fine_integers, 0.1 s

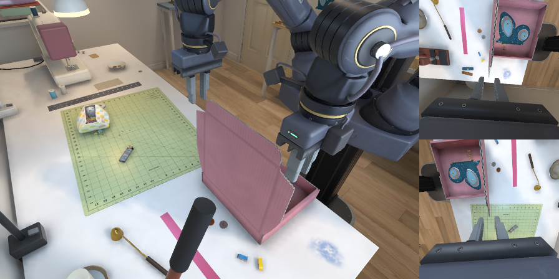R 588 -156 319, 0 0 -100, 100 0 0, 24. L 589 153 320, 0 0 -100, -100 1 0, 23. Base. Camera 883 275 621, -47 -60 -65, -80 60 2
58752,-15559,31913,22246,22161,-38,2431,58867,15275,31981,22102,-22303,-31,2254,0,0,0

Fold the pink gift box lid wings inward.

58792,-15485,30142,22241,22156,88,2031,58916,15353,30212,22100,-22301,-35,1954,-4,10,1
